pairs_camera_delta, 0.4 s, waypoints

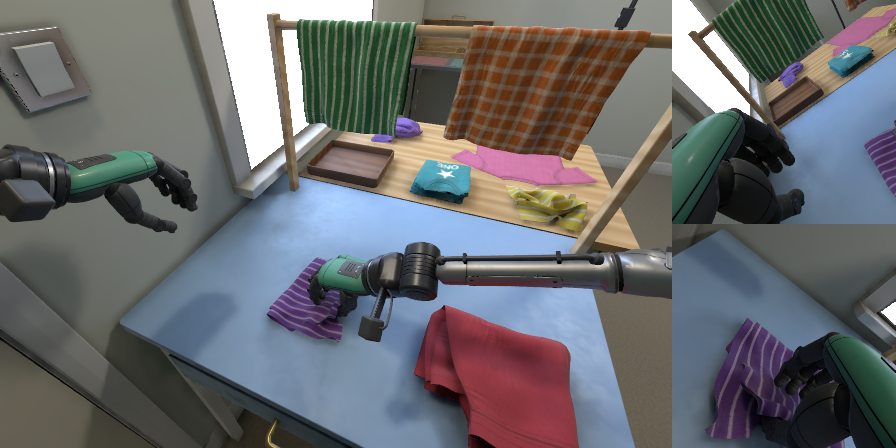R -13 153 566, -17 67 72, -84 -49 25, 30, tips 15 24 125, 21 69 125, 4 69 126, -12 70 122, -27 72 109. L -230 -15 434, 26 55 80, -44 80 -41, 24, tips 15 -27 124, 21 -66 125, 4 -67 125, -12 -67 121, -27 -69 109. Base. Head 6 32. Camera 1282, -2 -76 -64

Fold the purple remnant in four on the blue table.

R: position x=+4 y=+3 z=-1 grip=-17 thumb thumb_x=+0 thumb_y=+9 thumb_z=+0 index index_x=+0 index_y=-9 index_z=+0 middle middle_x=+0 middle_y=-11 middle_z=+0 ring ring_x=+0 ring_y=-9 ring_z=+0 little little_x=+0 little_y=-9 little_z=+0 | L: position x=+0 y=+0 z=+0 grip=+1 thumb thumb_x=+0 thumb_y=+0 thumb_z=+0 index index_x=+0 index_y=-1 index_z=+0 middle middle_x=+0 middle_y=+0 middle_z=+0 ring ring_x=+0 ring_y=+0 ring_z=+0 little little_x=+0 little_y=+0 little_z=+0 | base forward=+0 left=+0 turn_left=+0.0 | head pan=-0.1 tilt=+0.0
